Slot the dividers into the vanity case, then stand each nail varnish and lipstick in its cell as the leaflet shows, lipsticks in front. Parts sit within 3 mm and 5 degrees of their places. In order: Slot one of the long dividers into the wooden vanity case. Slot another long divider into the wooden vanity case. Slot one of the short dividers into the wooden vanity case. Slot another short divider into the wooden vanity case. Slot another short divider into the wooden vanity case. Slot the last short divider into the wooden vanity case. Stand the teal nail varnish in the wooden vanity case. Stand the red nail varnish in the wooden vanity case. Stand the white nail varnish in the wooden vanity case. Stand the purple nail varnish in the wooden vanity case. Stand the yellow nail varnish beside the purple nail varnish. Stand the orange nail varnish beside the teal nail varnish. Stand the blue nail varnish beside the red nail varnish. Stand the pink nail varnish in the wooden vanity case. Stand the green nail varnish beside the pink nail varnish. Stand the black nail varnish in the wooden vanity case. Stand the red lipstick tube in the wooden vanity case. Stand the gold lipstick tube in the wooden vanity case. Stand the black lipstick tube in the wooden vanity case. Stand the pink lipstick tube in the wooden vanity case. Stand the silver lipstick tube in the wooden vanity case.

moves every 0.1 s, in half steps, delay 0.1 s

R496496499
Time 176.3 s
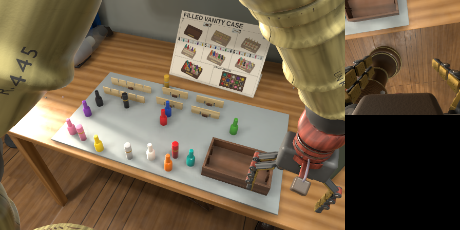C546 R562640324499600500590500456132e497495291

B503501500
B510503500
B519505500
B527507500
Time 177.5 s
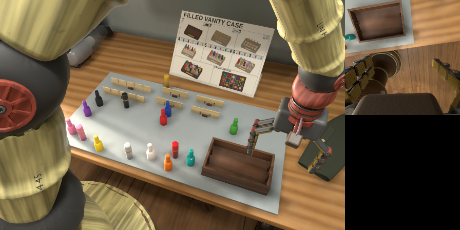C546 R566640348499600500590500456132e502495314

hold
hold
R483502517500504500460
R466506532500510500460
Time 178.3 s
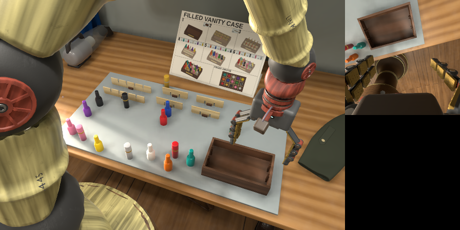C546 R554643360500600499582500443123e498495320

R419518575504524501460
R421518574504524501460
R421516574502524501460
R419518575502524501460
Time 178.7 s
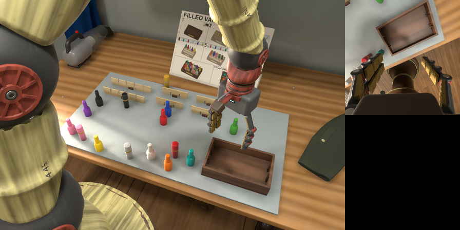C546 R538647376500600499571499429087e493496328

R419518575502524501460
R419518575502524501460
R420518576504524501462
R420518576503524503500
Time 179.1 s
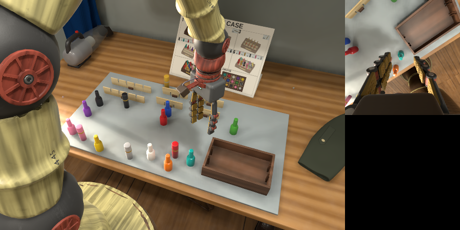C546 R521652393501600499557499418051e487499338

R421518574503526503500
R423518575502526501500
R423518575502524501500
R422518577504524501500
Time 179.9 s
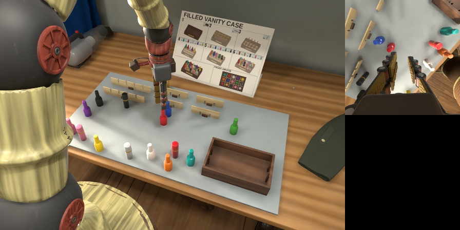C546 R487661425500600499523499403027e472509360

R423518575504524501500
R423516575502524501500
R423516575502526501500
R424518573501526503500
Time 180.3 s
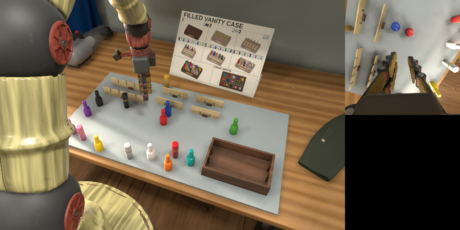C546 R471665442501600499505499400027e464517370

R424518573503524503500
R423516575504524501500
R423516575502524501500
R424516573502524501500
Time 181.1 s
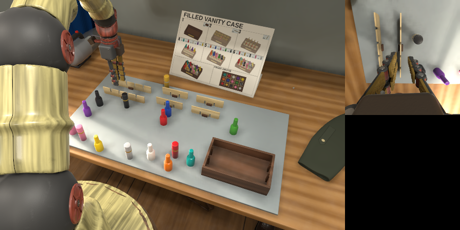C546 R438674474500600499469499405027e446540389

R484498513502506501500
R497496503
hold
hold
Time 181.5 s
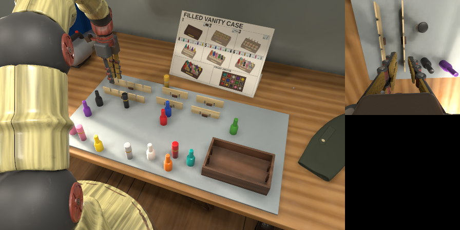C546 R435675477500600499465500406027e444545391

R501496498
hold
R501492496
hold
hold
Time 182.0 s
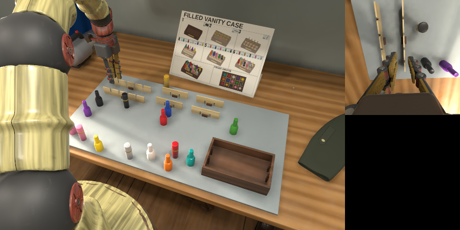C546 R435675477500600500465500406027e444545391

hold
hold
R504512491
R506530485
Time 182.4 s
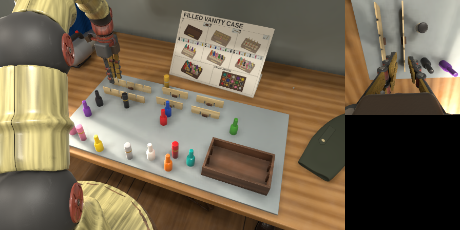C546 R435675477500600500465500406027e444545391

R506546485
R503548493
R501550496
R501548498502500501474
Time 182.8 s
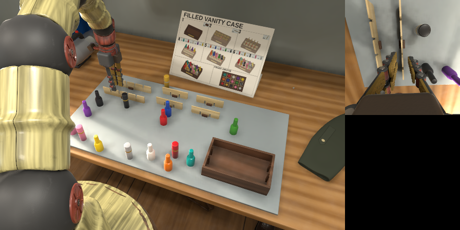C546 R436685475500600499465499406027e444549392

R501534498
R501518496
hold
hold
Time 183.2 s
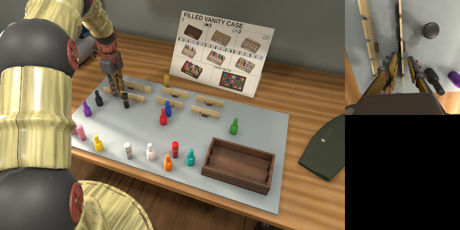C546 R436693475500600500465500406023e444555394

hold
hold
hold
hold
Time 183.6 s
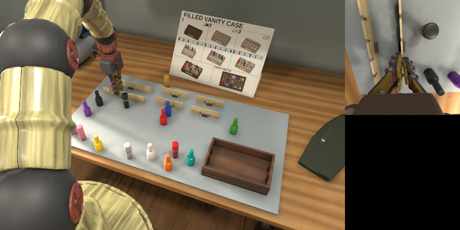C546 R436693475500600500465500406004e444555394

R499486497
R500472496
R501452498
R503436497
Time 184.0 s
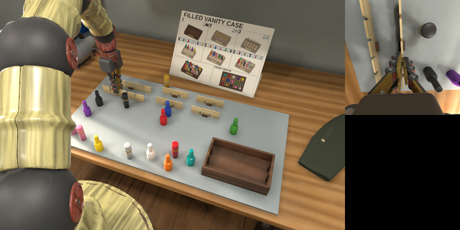C546 R436690475500600500465500406003e444553394

R507414492
R516402482
R541416462
R567446440
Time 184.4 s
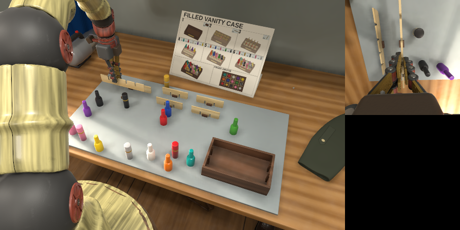C546 R438672473500600501466501406003e445541389

R583474427
R586488424
R587498422
R584498423
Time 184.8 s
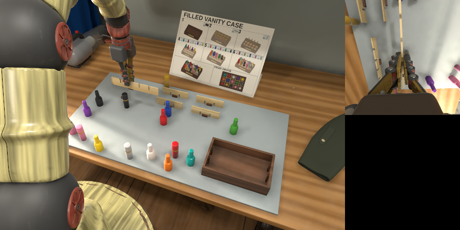C546 R455667458499600501465501406003e454528380

R585496422
R587496422
R587496422
R587496422
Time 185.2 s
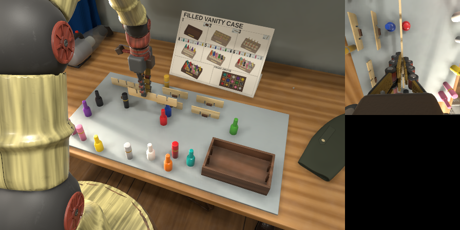C546 R473667442499600501465501406003e464520373

R586496424
R587498422
R587498422
R587496422
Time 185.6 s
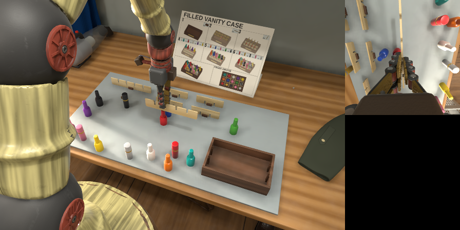C546 R492667426499600501466500406003e474515365

R585496422
R586496424
R586498424
R587498422496502499500
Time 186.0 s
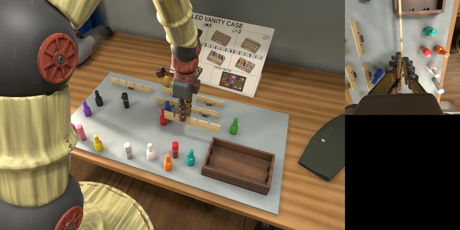C546 R510667410499600501466501406003e484512356

R587496422
R586496424499500497500
R586498424
R586498424
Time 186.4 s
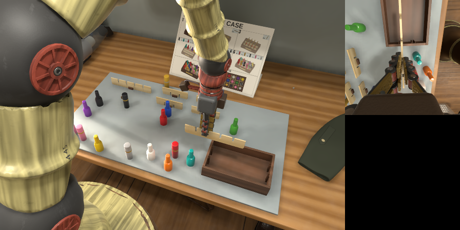C546 R528667394499600500465500406003e494510348

R585502426
R577508431
R550524455
R520534482
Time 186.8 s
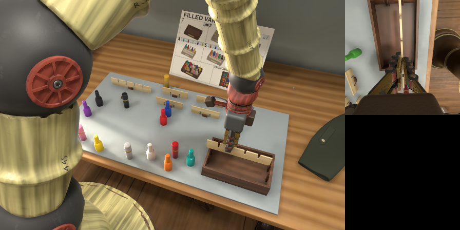C546 R543668381499600501465500406003e504511340

R501524496
R497506501
hold
hold
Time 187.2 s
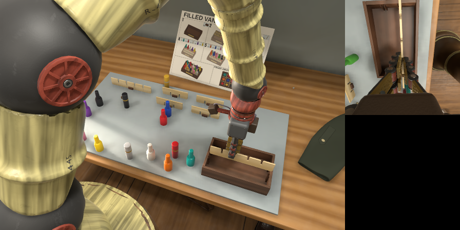C546 R546674378500600500465500406003e507514341

hold
hold
hold
R497498501
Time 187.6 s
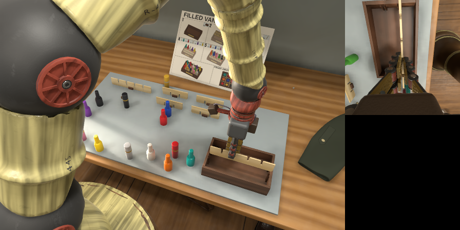C546 R546674378500600500465500406003e507514341

hold
hold
hold
R496506499
R496518500
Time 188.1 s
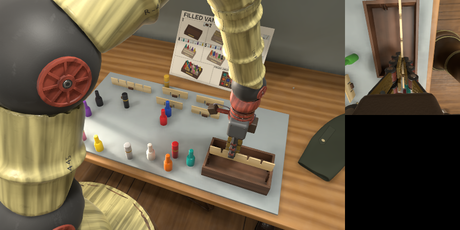C546 R546674379500600500465500406003e507514341

R497520501502500501500
R497516501503500499500
R498512499
R497512497
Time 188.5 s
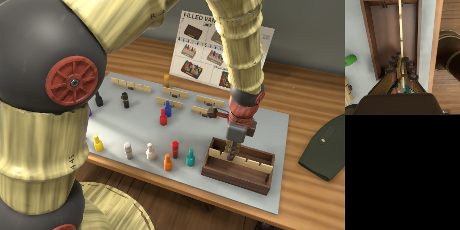C546 R546678379500600501465501406003e509517343

R498512499
R498514499
R498518499
R499522497
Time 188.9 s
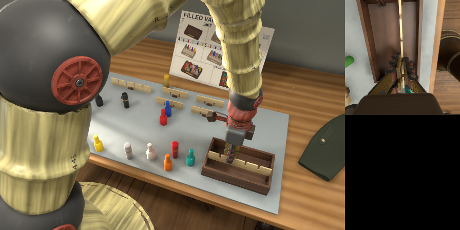C546 R546682379500600501465501406003e510520344

R499526497
R498526499
R498520499
R496512499
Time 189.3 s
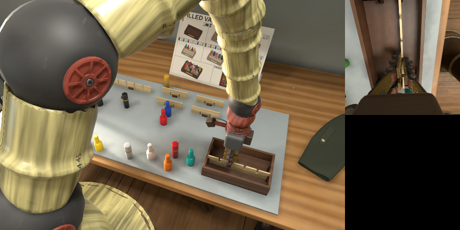C546 R546688379500600501465501406003e513524346

R497504497
hold
R498498499
hold
R498498499500500500510
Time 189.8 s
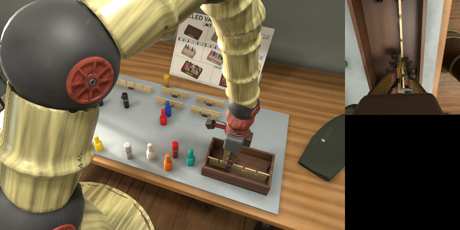C546 R546689379500600501465501406003e513526347

hold
hold
hold
hold
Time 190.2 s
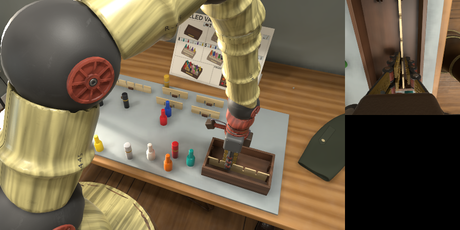C546 R546690379500600501465501406015e513526347

hold
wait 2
R498476499
R496452500
R487426512
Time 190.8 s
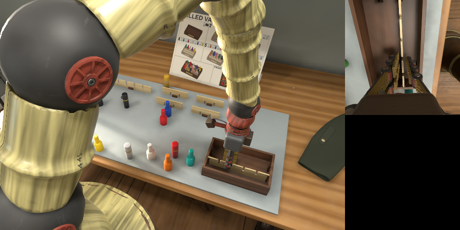C546 R546687379500600501465501406016e513525346

R473416524500500500510
R453430548
R434458569
R423484579
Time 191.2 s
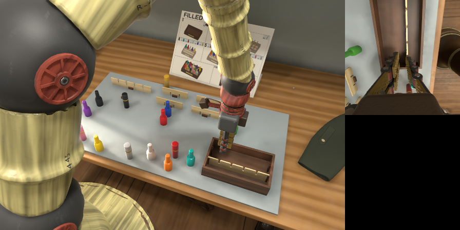C546 R539672386501600501465501406016e504514344

R424494584499500502500
R423498581
R425496580
R422498577
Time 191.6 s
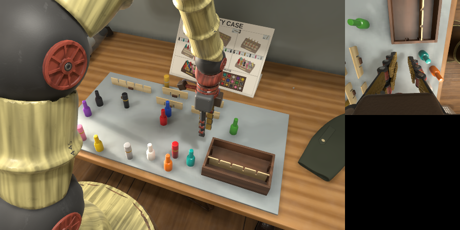C546 R523671404501600500465500406026e494514353

R423496579
R423498579
R425498580
R425498580
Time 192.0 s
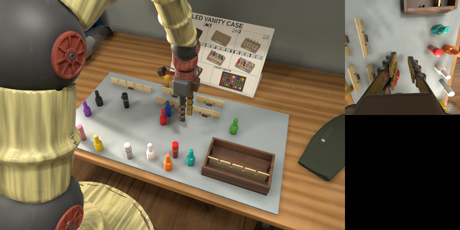C546 R507671421501600500465500406026e484517362

R425498580
R426498578
R426496578
R426496578
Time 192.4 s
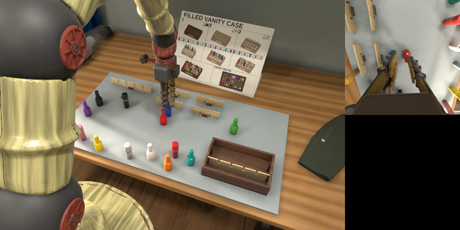C546 R491671439501600500465500406026e475522371

R426496578
R427498576
R426496578
R427498576
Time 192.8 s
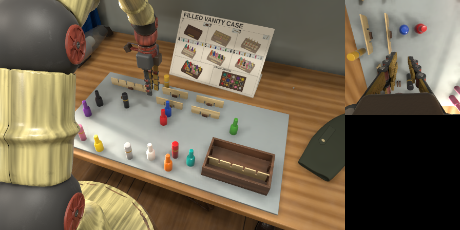C546 R475671456501600500465500406026e466528379

R426496578
R427496576
R427496576
R427498576
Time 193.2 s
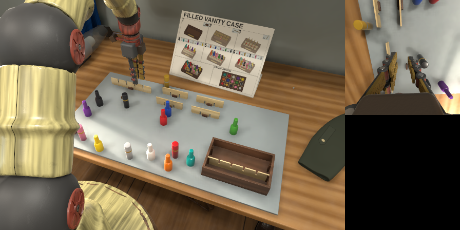C546 R459671473500600500465500406026e458538387

R429500575
R437520567
R446542554
R469552531
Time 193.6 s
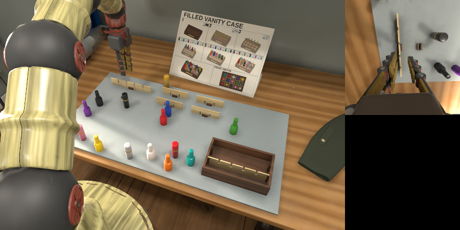C546 R444675490501600499465500406026e450553395

R489542511502500501500
R501520498
hold
R501494496
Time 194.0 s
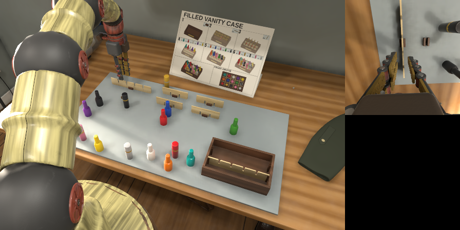C546 R441683493500600499465500406026e447565398

hold
hold
hold
R504494495
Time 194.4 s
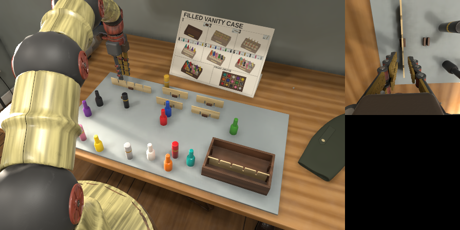C546 R441683493500600500465500406026e447565398

hold
hold
hold
R500514494
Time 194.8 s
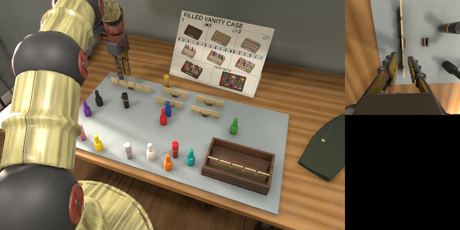C546 R442682493500600500465500406026e447564398

R501528492
R501540492
R501536496500500500474
R502528494
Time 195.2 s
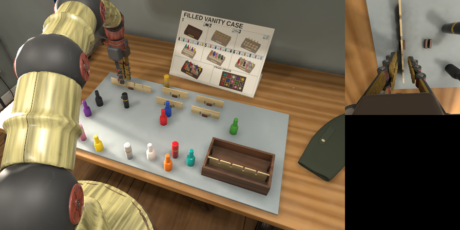C546 R442689492500600500465500406026e447568399

R501512496
hold
hold
hold
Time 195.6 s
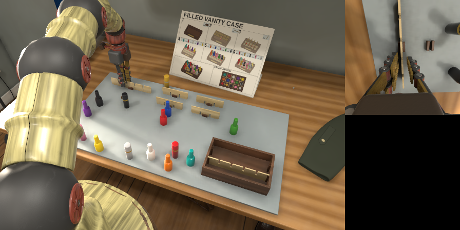C546 R442693492500600500465500406017e447571400

hold
hold
hold
hold
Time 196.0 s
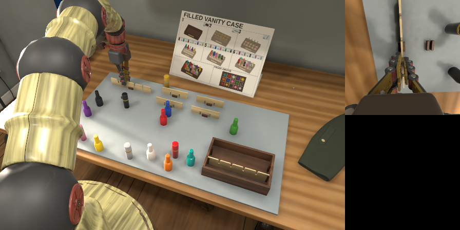C546 R442693492500600500465500406003e447571400

hold
R500496494
hold
hold
R500486494
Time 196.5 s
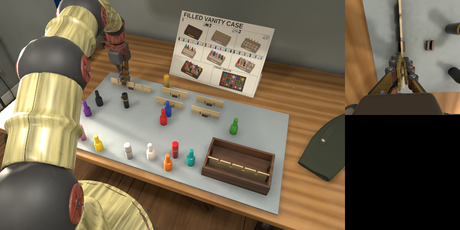C546 R442693492500600500465500406003e447571399

R500472494
R500454494
R500438494
R508418490
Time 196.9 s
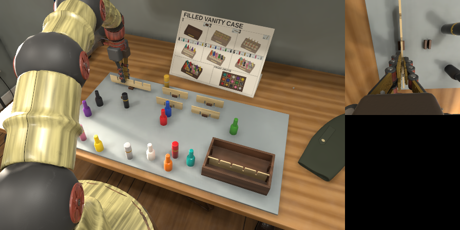C546 R442687491500600500465500406003e447567399

R520402482
R538404463
R554420446
R568448432
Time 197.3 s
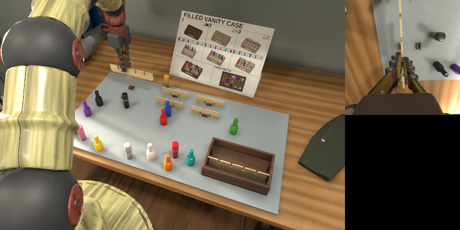C546 R447669486500600501465501406003e450550394

R578470428
R580488424
R580492422
R581496420
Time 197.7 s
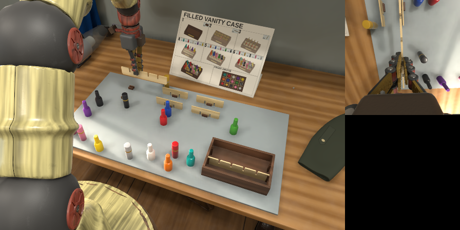C546 R463664471500600500465500406003e458534385

R581496420
R580496422
R580496422
R580496422
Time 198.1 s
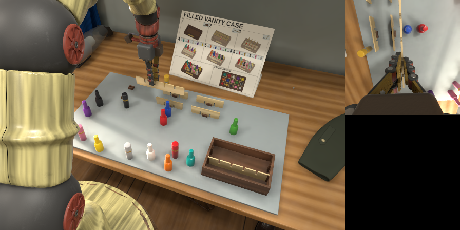C546 R480663455500600500465500406003e467525377

R580496422
R580496422
R580496422
R580496422
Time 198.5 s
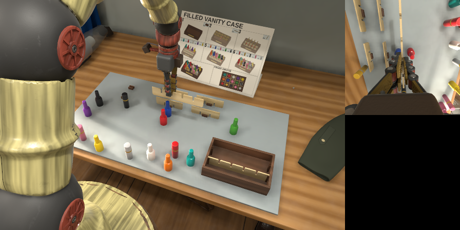C546 R497663439500600500465500406003e476519369

R580496422
R580496422
R580498422
R580498422
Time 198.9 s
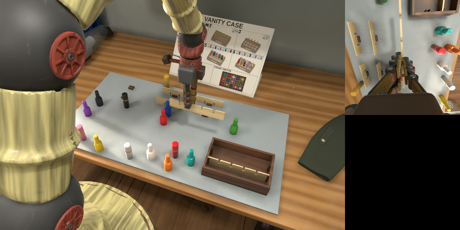C546 R514663422499600500465500406003e485515360

R580496422
R580496422
R582496423
R580500422
